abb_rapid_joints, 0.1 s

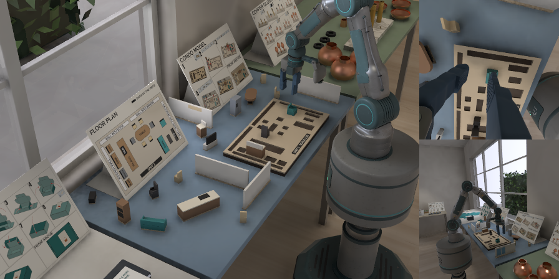R joints 41 21 119 0 40 -108, 373 -297 120, 0 0 -100, -92 39 0, 41. Torso joints 118. Base. Camera 128 1948 1463, 22 -78 -58, -97 -26 -1
MoveAbsJ [40.8,20.7,119.2,-0.3,40.0,-107.6], vmax, fine, tool0;
g_MoveTo 40.9;
Set_torso [118.2];
Set_base [0.0,0.0,0.0];

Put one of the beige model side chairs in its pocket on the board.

MoveAbsJ [42.3,24.6,107.5,-0.3,47.8,-100.7], vmax, fine, tool0;
g_MoveTo 33.9;
